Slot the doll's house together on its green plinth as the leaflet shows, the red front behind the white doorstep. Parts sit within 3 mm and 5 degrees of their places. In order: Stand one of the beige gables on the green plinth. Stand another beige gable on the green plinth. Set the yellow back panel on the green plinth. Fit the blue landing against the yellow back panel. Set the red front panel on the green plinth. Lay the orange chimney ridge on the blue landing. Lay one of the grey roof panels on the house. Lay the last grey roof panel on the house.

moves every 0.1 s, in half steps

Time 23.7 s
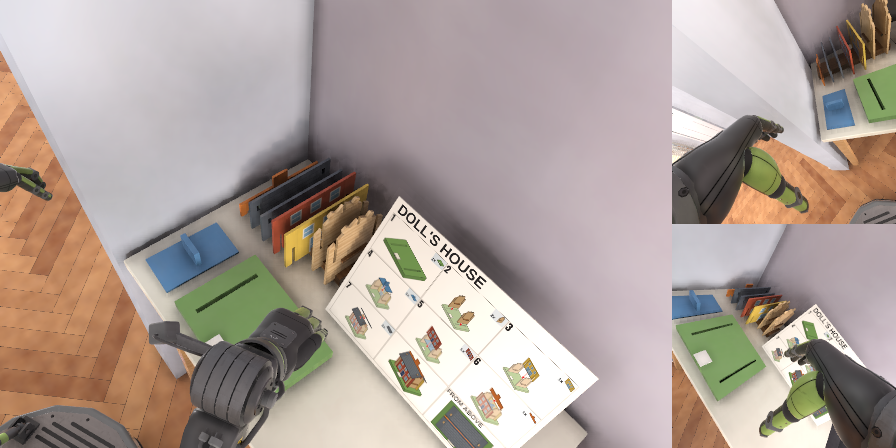C554 R492677320499600500545501590096t515488623i521606624m504606625r487607622l472604602e459677246 L384678377500600501455500411096t515512623i521394624m504394625r487393622l472396602e318644407

R496496499 L496498499
R481478507
R461446517 L498498499
R447426523
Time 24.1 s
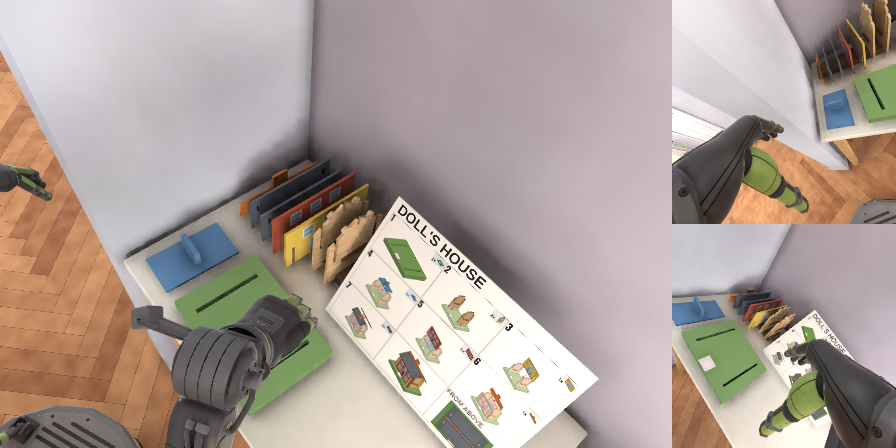C554 R486670322499600500544501590096t515488623i521606624m504606625r487607622l472604602e461673247 L384678377500600501455500411096t515512623i521394624m504394625r487393622l472396602e318644407

R442422526
R441422528
R444424525
R457444516
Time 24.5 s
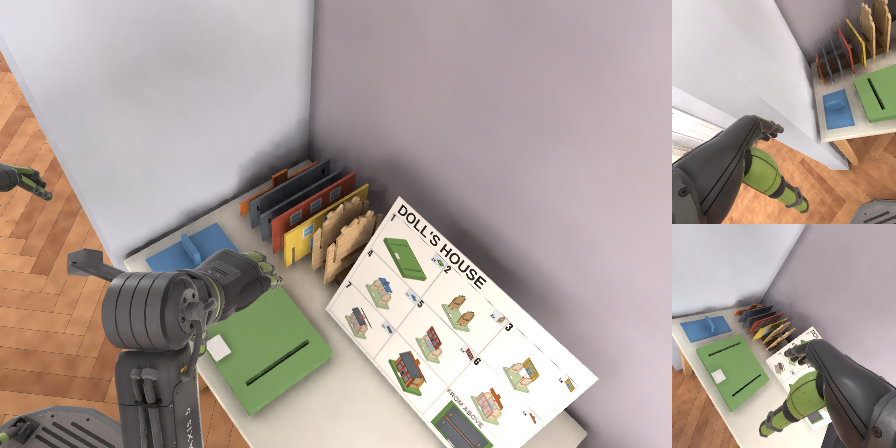C554 R475653328499600499545501589096t515488623i521606624m504606625r487607622l472604602e468655249 L384678377500600501455500411096t515512623i521394624m504394625r487393622l472396602e318644407

R481476507
R496494501
R498498499
hold
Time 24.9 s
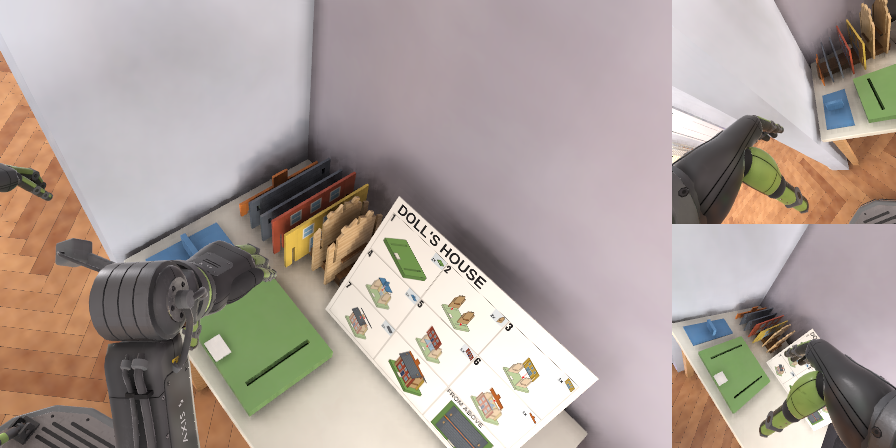C554 R474652329499600500545501589096t515488623i521606624m504606625r487607622l472604602e469651249 L384678377500600501455500411096t515512623i521394624m504394625r487393622l472396602e318644407

B499497501
B495489502
B490479504
B486470506
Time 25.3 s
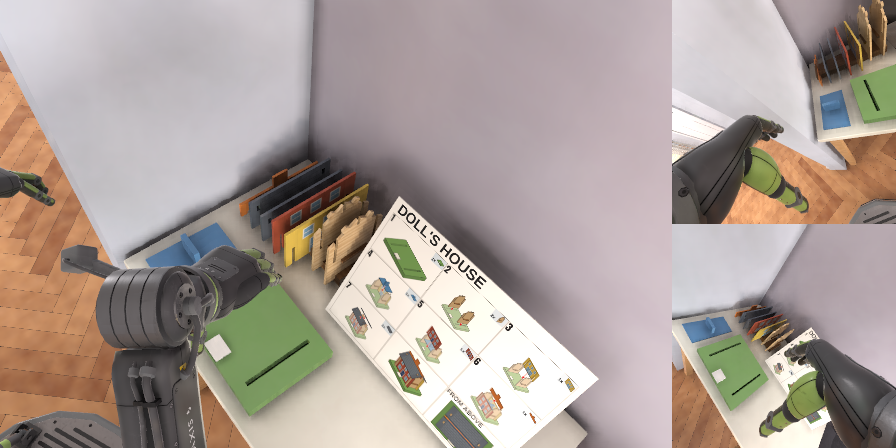C554 R477652325499600499544501590096t515488623i521606624m504606625r487607622l472604602e472652246 L387679372500600500456500410096t515512623i521394624m504394625r487393622l472396602e321644403

B482460508
B479454509
B477449511
B476446511
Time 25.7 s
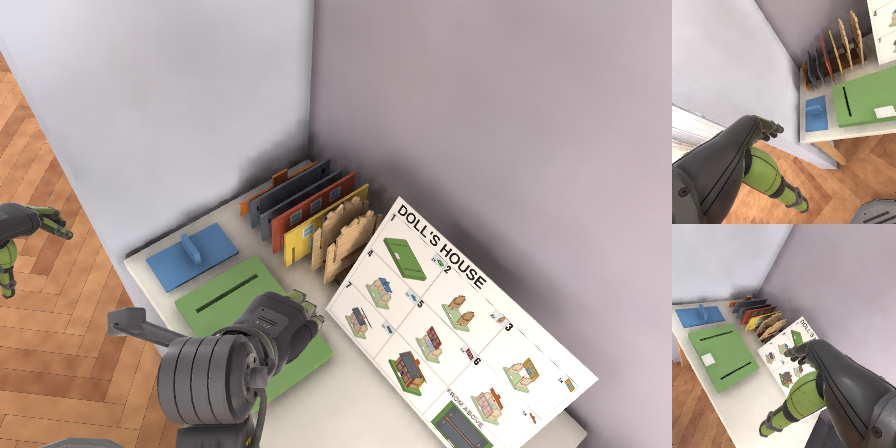C554 R491652311499600500541501591096t515488623i521606624m504606625r487607622l472604602e487652233 L400678355500600501458500409096t515512623i521394624m504394625r487393622l472396602e332644386

B476446511
B476447511
B478451510
B481457509
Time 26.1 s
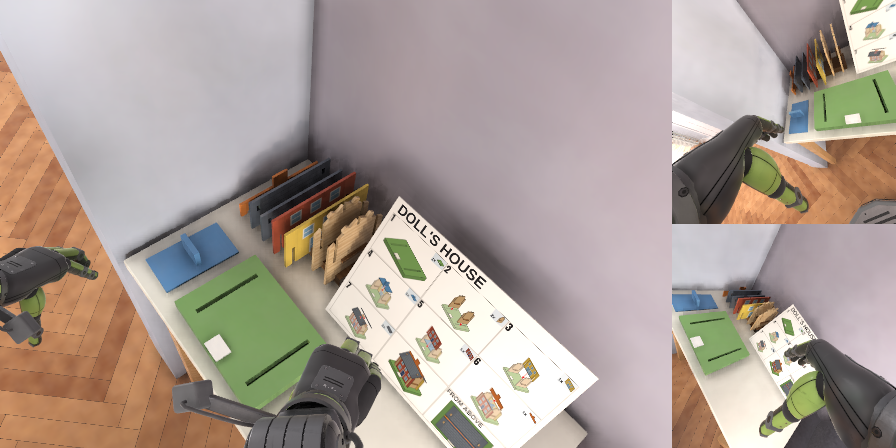C554 R507652296498600500538501592096t515488623i521606624m504606625r487607622l472604602e506651218 L415678337499600501461501408096t515512623i521394624m504394625r487393622l472396602e345644366

B484465507
B487474505
B492483503
hold
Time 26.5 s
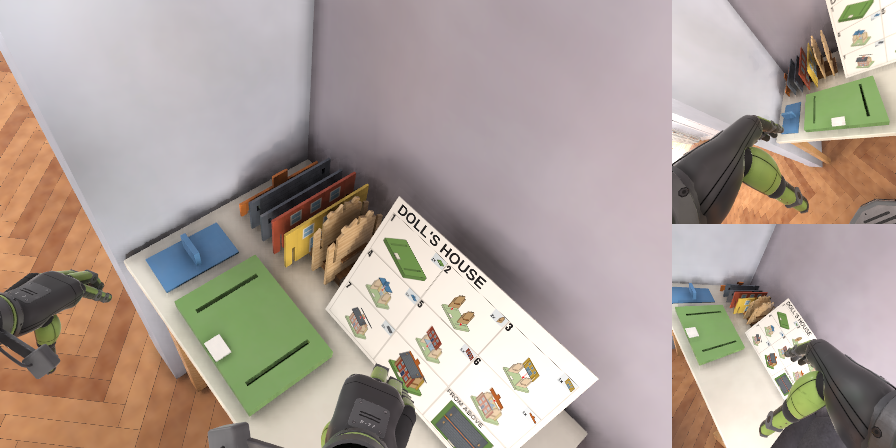C554 R514652289499600500537501593096t515488623i521606624m504606625r487607622l472604602e516650210 L421678329500600501462501407096t515512623i521394624m504394625r487393622l472396602e351644355

B504495500
B512488500
B521477500
B528469500
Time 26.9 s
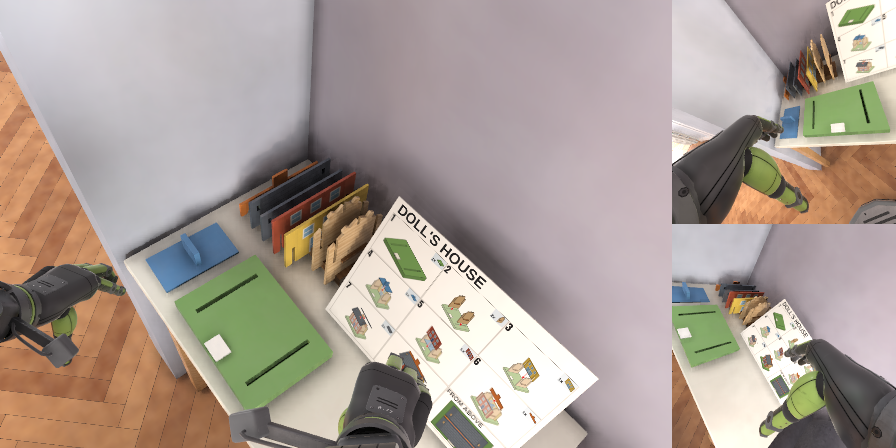C554 R521651293500600500537500593096t515488623i521606624m504606625r487607622l472604602e523651213 L428678333500600501462501407096t515512623i521394624m504394625r487393622l472396602e359644357

B534462500
B538457499
B541455499
B542454500
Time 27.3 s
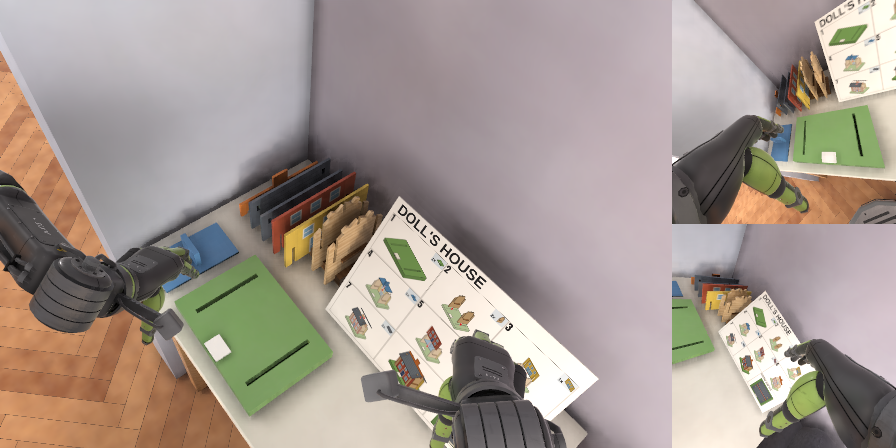C554 R547652302498600500537501593096t515488623i521606624m504606625r487607622l472604602e545652221 L454678342499600501462500407096t515512623i521394624m504394625r487393622l472396602e382644366

B541455500
B538459500
B533464499
B528469499
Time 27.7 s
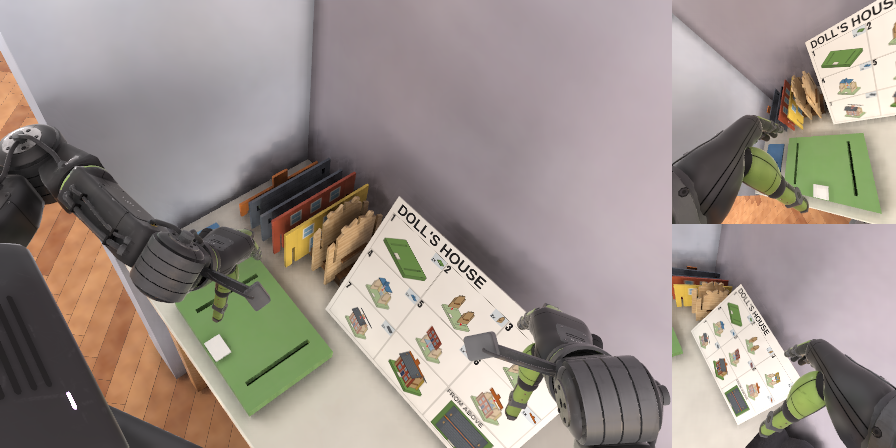C554 R570652311498600499537501593096t515488623i521606624m504606625r487607622l472604602e569651230 L477679351499600500462500407096t515512623i521394624m504394625r487393622l472396602e406644375

B520478500
B512487500
hold
hold
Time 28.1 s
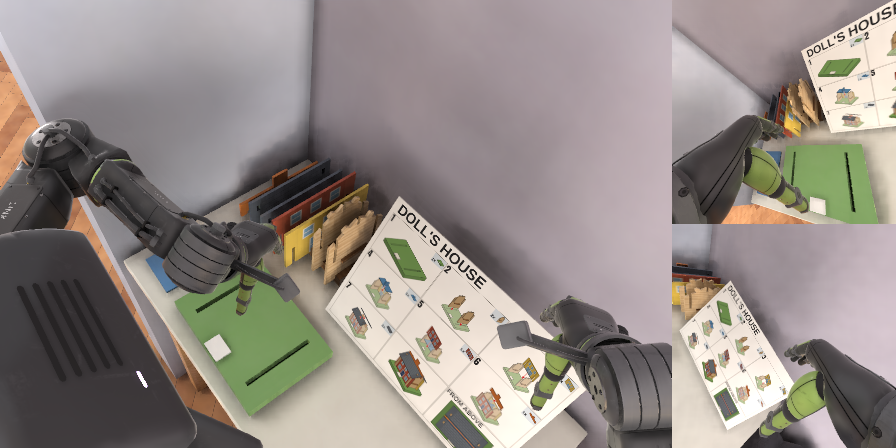C554 R575652313499600500537501593096t515488623i521606624m504606625r487607622l472604602e577651233 L482678353499600501462500407096t515512623i521394624m504394625r487393622l472396602e414644378

hold
hold
hold
hold
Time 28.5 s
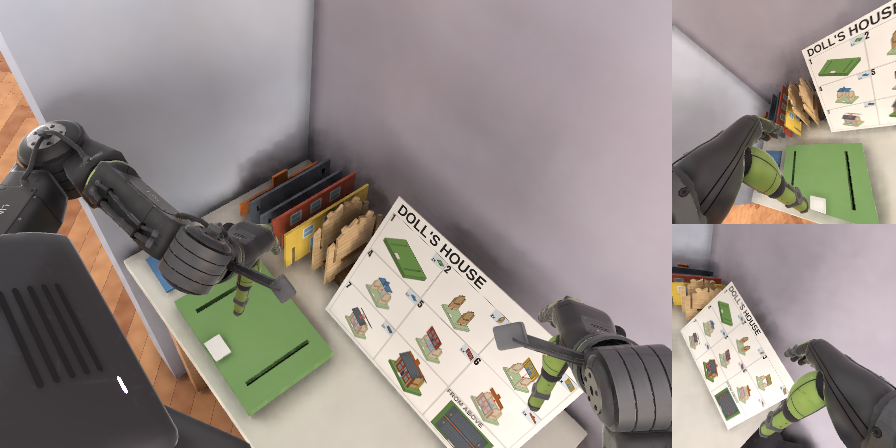C554 R575652312499600500537501593096t515488623i521606624m504606625r487607622l472604602e577651232 L482678353499600501462500407096t515512623i521394624m504394625r487393622l472396602e414644378

hold
hold
R494496498
hold
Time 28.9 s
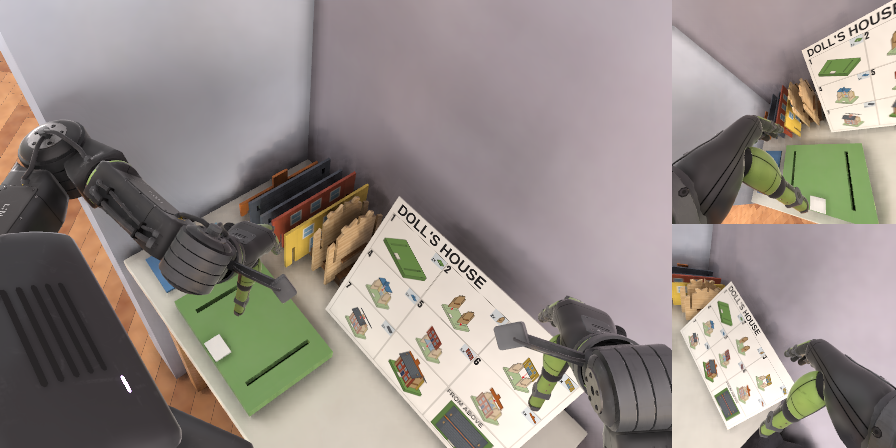C554 R575652312499600500537501593096t515488623i521606624m504606625r487607622l472604602e577651232 L482678353500600501462500407096t515512623i521394624m504394625r487393622l472396602e414644378

Li501500500r500513502l500503502
Li502500500m501500500r501546492l502524507
Li502500500m502500500r502560468l506556494
Lr502547450l507560465
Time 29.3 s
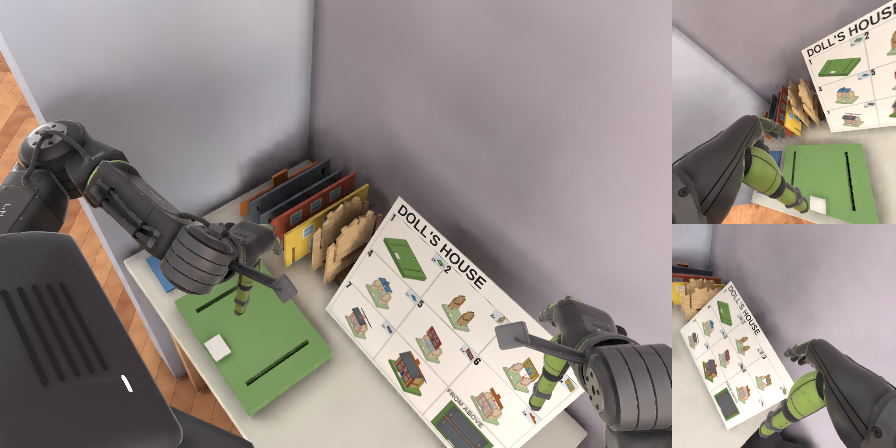C554 R575652313499600500537501593096t515488623i521606624m504606625r487607622l472604602e577651232 L482678353500600501462500407096t515512623i523395624m505394625r488451600l476442604e414644378

Lr502519457l504535454
Ll501507468
L498498499l500499487
Lr500500497
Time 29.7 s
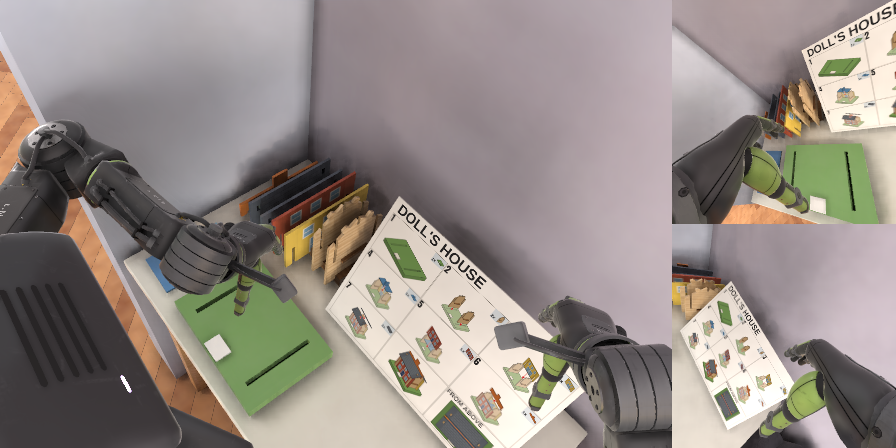C554 R575652313499600500537501593096t515488623i521606624m504606625r487607622l472604602e577651232 L482678353500600501462500407096t515512623i523394624m506394625r490460568l478461562e414644378

Ll501500498
Ri501500500r500487501l500497502 Ll501500498
Ri502500500m501500500r500460494l502476507
Ri502500500m502500500r502440468l506444494 Ll500500499
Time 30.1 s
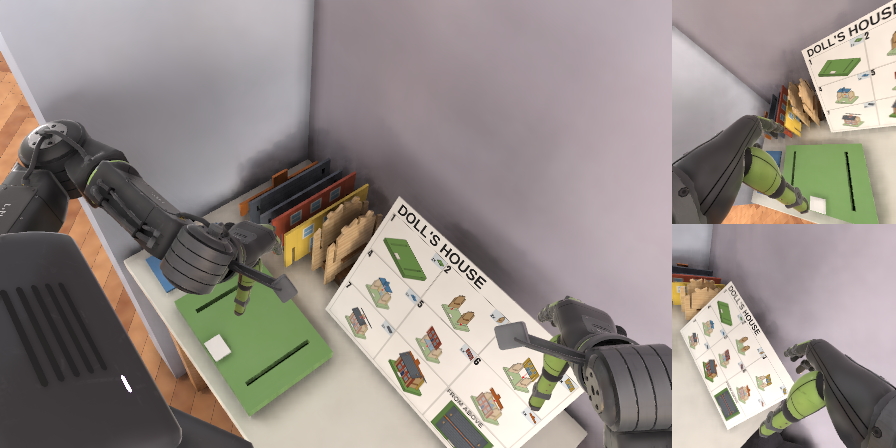C554 R575652313499600500537501593096t515488623i523605624m505606625r487575619l473587609e577651232 L482678353500600501462500407096t515512623i523394624m506394625r490460566l479461560e414644378

Rm502500500r503451451l507440465
Rr503478455l504465454
Rl501493468
Rl500501487
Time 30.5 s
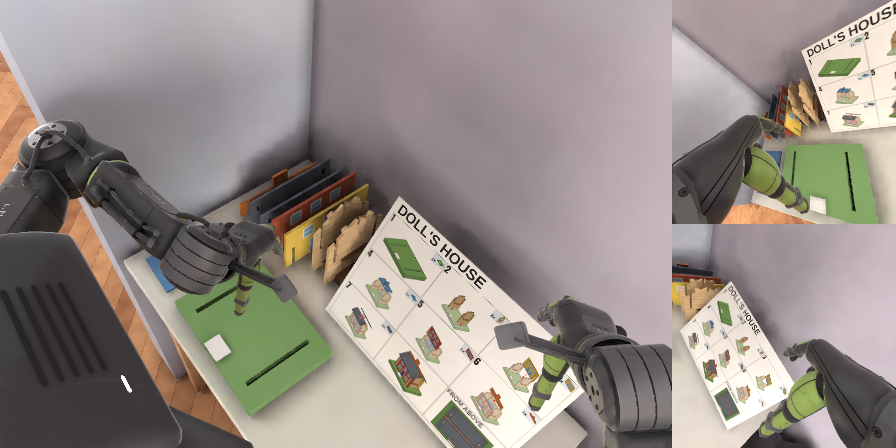C554 R575652313499600500537501593096t515488623i523606624m506606625r490540568l478539563e577651232 L482678353500600501462500407096t515512623i523394624m506394625r490460566l479461559e414644378

Rr500500498 L498498499t500498501i500503501m500502500
Rr500500499l501500498 L515502527499484496500t500488501i500515501m500512500e502482501
L541506565497462489500t500489501e506460500
Rl500501499 L553508587494448486500t500487501i501511500m500512500e518448495
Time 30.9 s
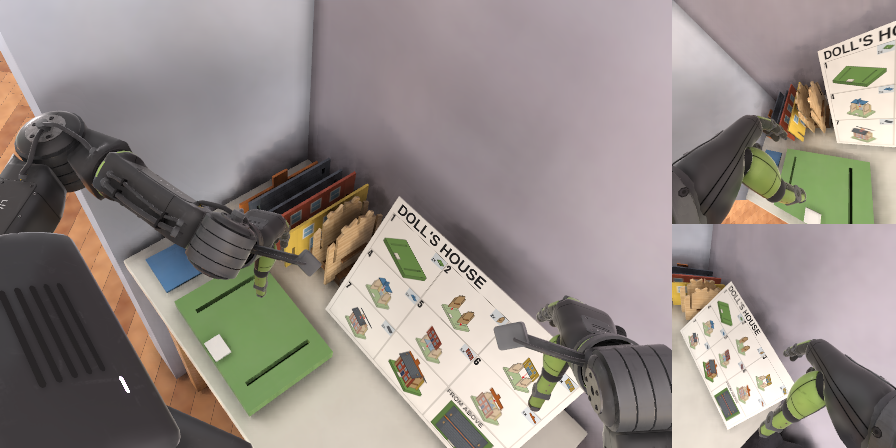C554 R575652312499600500537501593096t515488623i523606624m506606625r490540567l479539561e577651232 L487679360503600500475500403082t515502624i523408626m506404625r490460566l479461559e415639378

L557508593495446484500t500488500i501510500m500512500e530446490
L556508590497446482500t500488500i500511500m500512500e539470489
L556506590497446482500t500489500i500511500m500512500e548498487
L554508590496446484500t500489500i500512500m500512500e555516485
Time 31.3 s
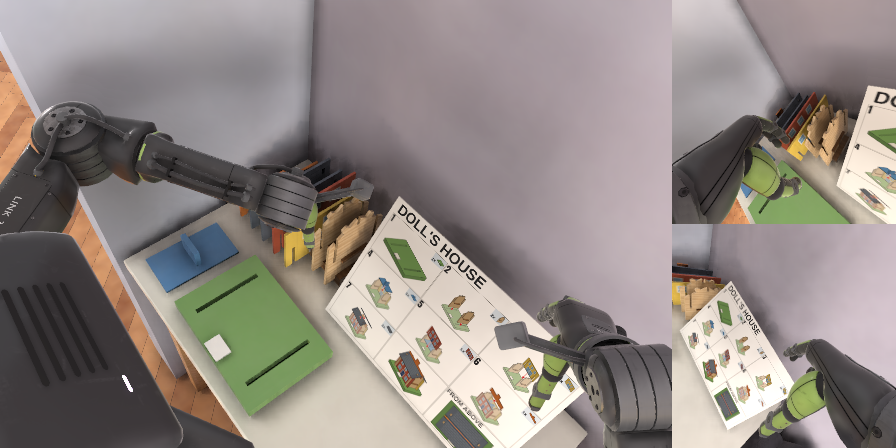C554 R575652313499600500537501593096t515488623i523606624m506606625r490540566l479539560e577651232 L503681383517599500521496402051t515487625i524422626m506420625r490460566l479461559e422633376

L554510590496446484500t500490500i500512500m500512500e565520480
L553510585496448484500t500491500i500513500m500512500e566516474
L549512578498452485500t500490500i500507500m501510500
L538514560500460487500t500491500i500504500m501505500
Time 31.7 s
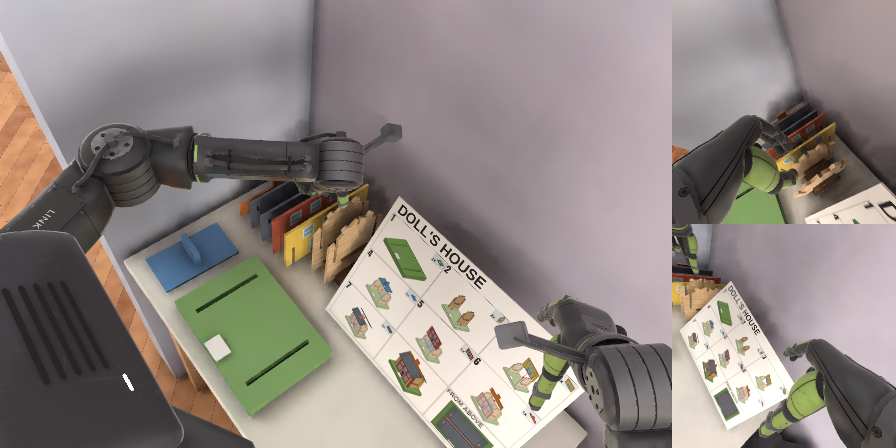C554 R575652313499600500537501593096t515488623i523606624m506606625r490540566l479539560e577651232 L515684401527596505555489417024t515475625i524436626m506435626r490460566l479461559e437637370

L527516542499472489500t500495500m500503500
L514520523500484494500t500498499i500502499
L502522507t500498500i500501500
L498514501
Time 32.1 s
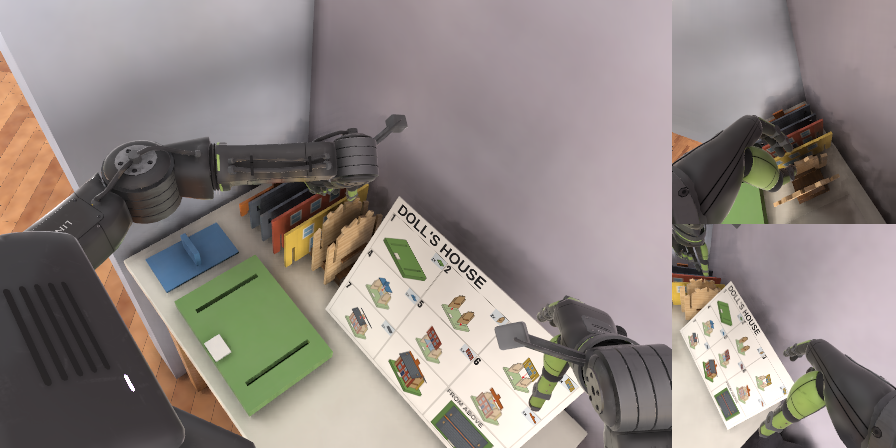C554 R575652313499600500537501593096t515488623i523606624m506606625r490540566l479539560e577651232 L518688406530595507563486423019t515470624i524437626m506436626r490460566l479461559e444640367

L496506499
hold
hold
hold
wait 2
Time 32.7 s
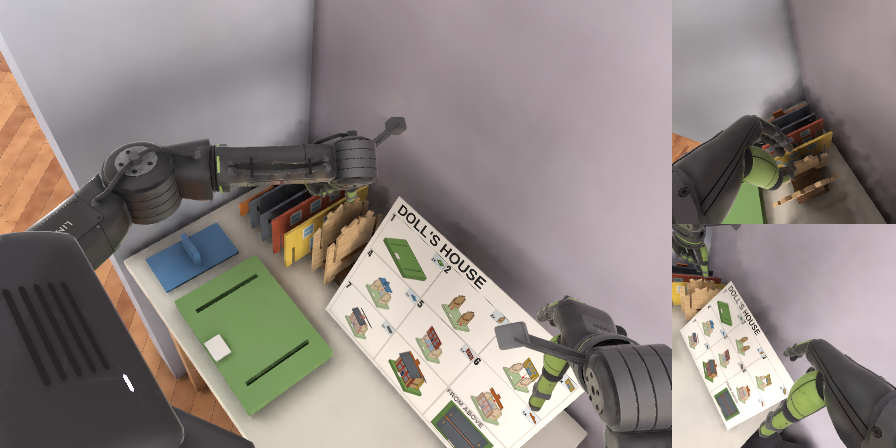C554 R575652313499600500537501593096t515488623i523606624m506606625r490540566l479539560e577651232 L518689406530595507562486423018t515470625i524437626m506437626r490460566l479461559e444641367

L494494498
hold
hold
L499500498
